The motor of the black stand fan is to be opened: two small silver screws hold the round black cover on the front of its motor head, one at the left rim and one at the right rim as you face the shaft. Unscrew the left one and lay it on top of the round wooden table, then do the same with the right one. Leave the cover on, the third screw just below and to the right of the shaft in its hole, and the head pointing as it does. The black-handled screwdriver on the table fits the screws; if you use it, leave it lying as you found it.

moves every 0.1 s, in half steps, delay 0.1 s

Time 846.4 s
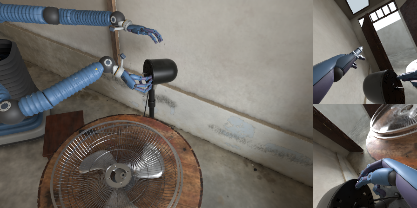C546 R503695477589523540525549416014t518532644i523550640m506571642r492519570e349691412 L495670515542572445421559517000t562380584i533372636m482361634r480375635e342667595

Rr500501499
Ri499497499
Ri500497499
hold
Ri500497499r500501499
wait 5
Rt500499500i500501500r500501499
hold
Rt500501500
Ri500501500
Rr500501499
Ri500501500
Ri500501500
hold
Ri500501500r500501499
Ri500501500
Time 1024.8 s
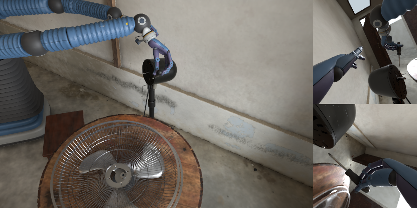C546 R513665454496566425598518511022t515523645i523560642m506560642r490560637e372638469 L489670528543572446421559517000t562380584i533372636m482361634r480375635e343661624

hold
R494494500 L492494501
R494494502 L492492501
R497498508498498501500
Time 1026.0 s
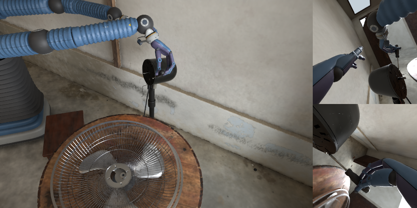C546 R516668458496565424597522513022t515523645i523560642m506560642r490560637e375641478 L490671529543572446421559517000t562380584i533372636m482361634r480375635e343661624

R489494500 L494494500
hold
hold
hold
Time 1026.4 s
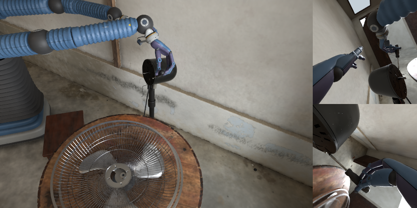C546 R516668458496565424597522513022t515523645i523560642m506560642r490560637e375641477 L490670529543572446421559517000t562380584i533372636m482361634r480375635e343661623

R492494501
R492494501 L492494501
hold
hold
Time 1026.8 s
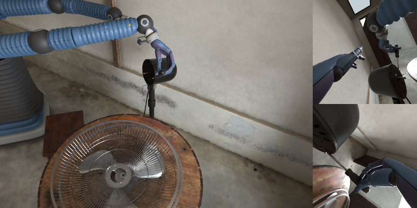C546 R516668458496565424597522513022t515523645i523560642m506560642r490560637e375641478 L489670529543572446421559517000t562380584i533372636m482361634r480375635e343661624

hold
hold
R488494503
Rr500498500
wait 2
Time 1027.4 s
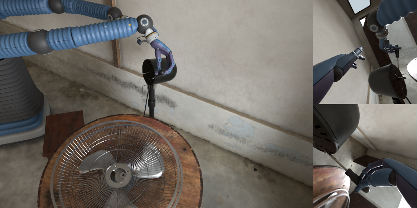C546 R516668458496565424597522513022t515523645i523560642m506561642r490560637e374641477 L489670529543572446421559517000t562380584i533372636m482361634r480375635e343661624

hold
R492498501r500496499
R490498502
hold
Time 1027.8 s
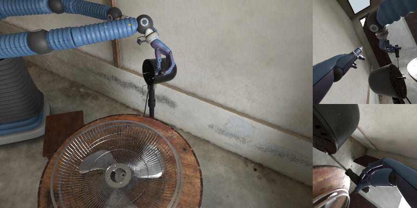C546 R516668458496565424597522513022t515523645i523560642m506561642r490561637e374641477 L489670529543572446421559517000t562380584i533372636m482361634r480375635e343661624

R490496502
R491498504
R493498503
hold
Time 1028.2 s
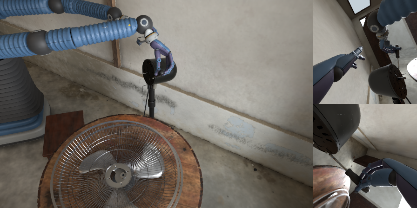C546 R515668458496565424597522513022t515523645i523560642m506561642r490560637e374641475 L489670529543572446421559517000t562380584i533372636m482361634r480375635e343661624

R493496503
hold
hold
hold
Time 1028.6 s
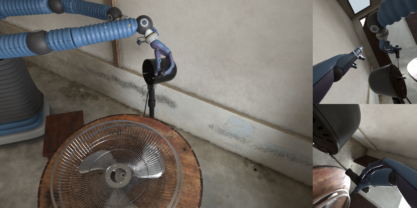C546 R515669458496565424597522513022t515523645i523560642m506561642r490560637e374641475 L489670529543572446421559517000t562380584i533372636m482361634r480375635e343661624

R495496504498494501500
R498496505498490501500
R500494504501490502500
R500494504501490502500
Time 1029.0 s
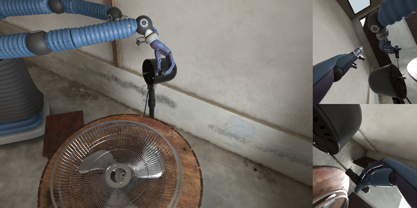C546 R516669459499565424596522517022t515523645i523560642m506561642r490560637e374641474 L489670529543572446421559517000t562380584i533372636m482361634r480375635e343661624

R499494507498488501500
R500494504498488501500i498483494
R500494504498488501500
R500496504501490502500
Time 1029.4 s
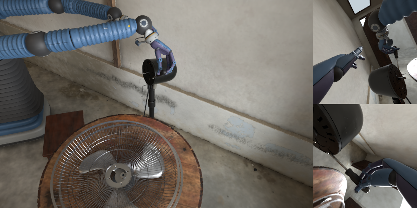C546 R518668460504564424594524525022t515523645i523560642m506561642r490560637e374641473 L489670529543572446421559517000t562380584i533372636m482361634r480375635e343661624

R496494502500494500500
hold
hold
hold
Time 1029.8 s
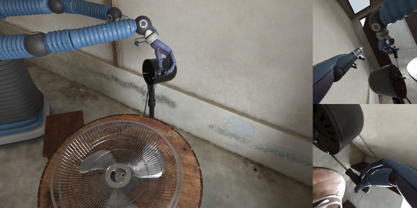C546 R519668460507564424593524528022t515524645i523560642m506561642r490560638e374641471 L489670529543572446421559517000t562380584i533372636m482361634r480375635e343661624

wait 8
R497496503499496503500
R500496504499492503500
R500496506501490502500
R500496504501490502500
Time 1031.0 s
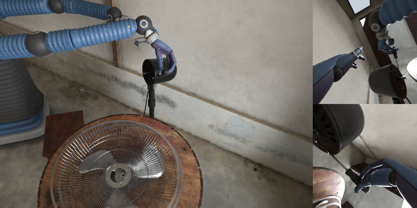C546 R519668460508564424592525531022t515524645i523560642m506561642r490560638e374641473 L489670529543572446421559517000t562380584i533372636m482361634r480375635e343661624

R500496506500490500500
R499496507498490501500
R498494505499488503500
R500494504501490502500
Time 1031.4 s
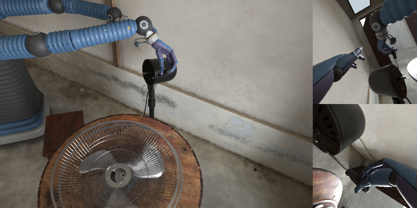C546 R521669461513564425589526537022t515523645i524560642m506561643r490560638e374642472 L489670529543572446421559517000t562380584i533372636m482361634r480375635e343661624

R497496503
hold
hold
hold
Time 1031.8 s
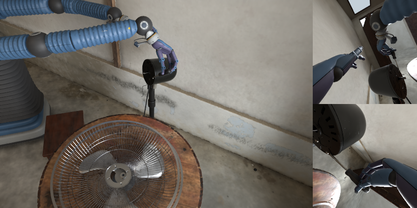C546 R522669462516565425587527541022t515523645i524560642m506561643r490560638e374642473 L489670529543572446421559517000t562380584i533372636m482361634r480375635e343661624

hold
R494494502500496500500
R495494504500494500500
R497496503500492500500
R497496503501492502500
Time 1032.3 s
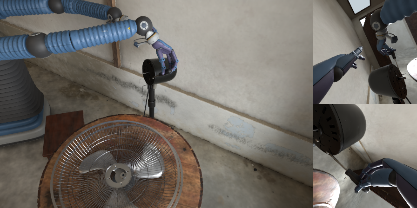C546 R523669462518565426586527544022t515523645i524560642m506561643r490560638e374642472 L489670529543572446421559517000t562380584i533372636m482361634r480375635e343661624

R495496504501494502500
R496496506501494502500
R495496504500492500500
R495496504500494500500
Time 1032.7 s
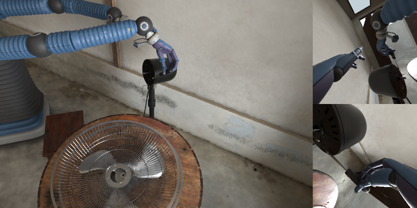C546 R524669463520566427583528548022t515523645i524560642m506561643r490560638e374643473 L489670529543572446421559517000t562380584i533372636m482361634r480375635e343661624

R494496500500496500500
hold
hold
hold
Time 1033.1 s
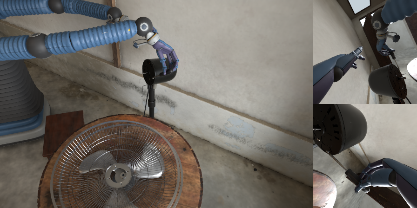C546 R524669463522566428582528550022t514523645i524560642m506561643r490560638e374643472 L489670529543572446421559517000t562380584i533372636m482361634r480375635e343661624

hold
R492494501
R492492501
R494490500
R493490499
hold
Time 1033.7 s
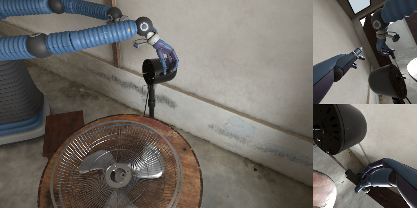C546 R524669463522566428582528551022t515523645i524560642m506561643r490560638e374643473 L489670529543572446421559517000t562380584i533372636m482361634r480375635e343661624

hold
hold
hold
hold
R490492498506496493500e496502474
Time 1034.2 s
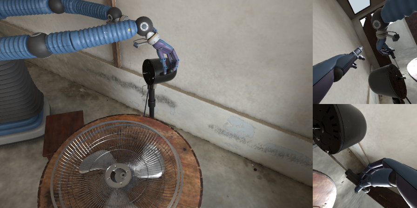C546 R525669462522566428582528551022t515523645i524560642m506561643r490560638e374643473 L489670529543572446421559517000t562380584i533372636m482361634r480375635e343661624

R486492493511490485500
R479492485514486481500
R479492491518484480500 L493494499
R480492493517484478500
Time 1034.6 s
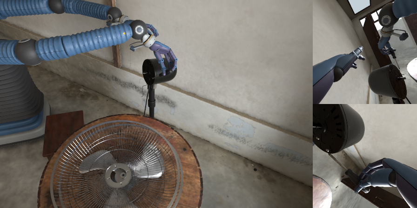C546 R523668461534568435580515558022t515523645i524560642m506561643r490560638e370641456 L489670529543572446421559517000t562380584i533372636m482361634r480375635e343661624

R481496491517486478500 L493498503
R481496491518484480500
R483496490519484479500
R482498488519484477500
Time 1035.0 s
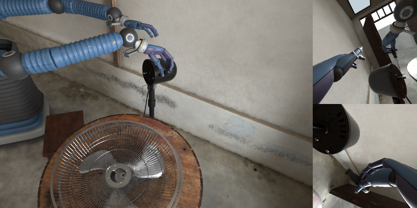C546 R521668460551569448574496567022t515523645i524560642m506561643r490560638e362644435 L489671529543572446421559517000t562380584i533372636m482361634r480375635e343661624

R484500487517484478500
R487498490513488484500
Rt504530497i497483494r500496499e497512493 L494494502
hold
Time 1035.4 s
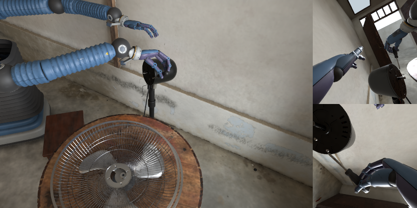C546 R519669457564566461566479572022t515523645i524560642m506561643r490560638e355650422 L489671529543572446421559517000t562380584i533372636m482361634r480375635e343661624

hold
R494496502
hold
R496494502
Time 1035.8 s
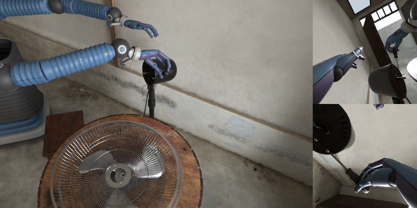C546 R519669458564566461566479572022t516524645i523561643m506561643r490560637e355649421 L489671529543572446421559517000t562380584i533372636m482361634r480375635e343661624

hold
Rt502529497
hold
hold
hold
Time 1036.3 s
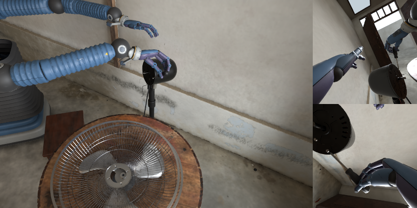C546 R519669458564566461566479572022t516524644i523561643m506561643r490560638e355649421 L489670529543572446421559517000t562380584i533372636m482361634r480375635e343661624

R497496503
Rt501529498m500492497r500496499
hold
hold
hold
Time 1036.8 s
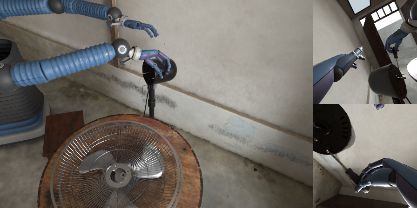C546 R519669458564566461566479572022t515524645i523561643m506561643r489560638e355649421 L489670529543572446421559517000t562380584i533372636m482361634r480375635e343661624

hold
R496496502
hold
R496498502
hold
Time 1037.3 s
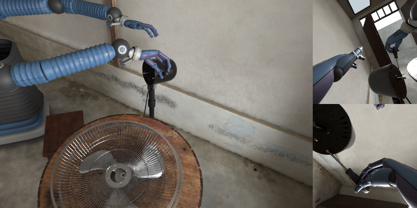C546 R519669458564566461566479572022t515524645i523561643m506561643r489560638e355649421 L489670529543572446421559517000t562380584i533372636m482361634r480375635e343661624

hold
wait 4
Rt500529498
R496494502
hold
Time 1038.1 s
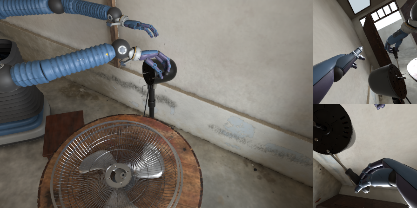C546 R519670458564566461566479572022t515523645i523560643m506561643r489560638e355650421 L489670529543572446421559517000t562380584i533372636m482361634r480375635e343661624

hold
hold
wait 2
R494494500501502497500
R489494500502504495500
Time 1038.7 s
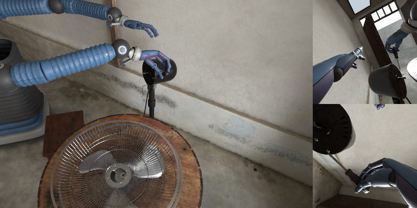C546 R519670458564566461566478572022t514523645i523560643m506560643r489560638e355650421 L489670529543572446421559517000t562380584i533372636m482361634r480375635e343661624

R489494500501506493500
R489494500501506493500
R489496500502504495500
R489496500502504495500
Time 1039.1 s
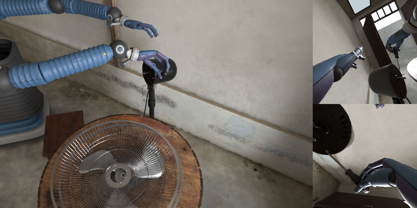C546 R518669457566563459567474569022t514523645i523560643m506560643r489560638e353650419 L489670529543572446421559517000t562380584i533372636m482361634r480375635e343661624

Rt502530497i498484494m500493497
hold
hold
hold
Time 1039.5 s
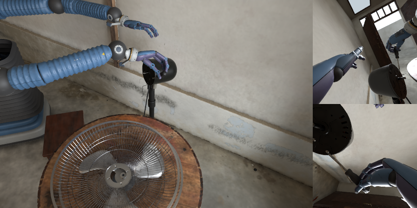C546 R517669457566562459568473568022t514523644i523560643m506561643r489560638e353651418 L489670529543572446421559517000t562380584i533372636m482361634r480375635e343661624

hold
R497494499
R497492497
hold
R497490499
hold
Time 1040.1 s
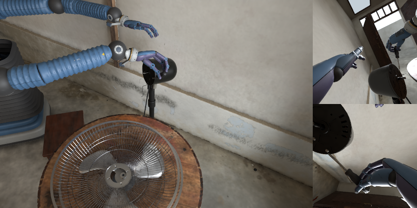C546 R517669457566562459568473568022t514523644i523560643m506561643r489560638e352651417 L489670529543572446421559517000t562380584i533372636m482361634r480375635e343661624

hold
Rt503530498r500495498
hold
hold
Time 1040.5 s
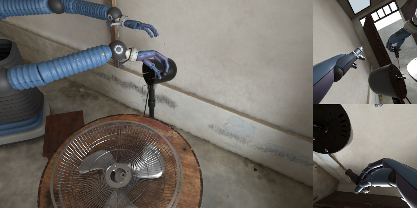C546 R517669456566562459568473568022t514523644i523560643m506560643r489560638e353651418 L489670529543572446421559517000t562380584i533372636m482361634r480375635e343661624

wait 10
R497496503
hold
R500494504
R500494504
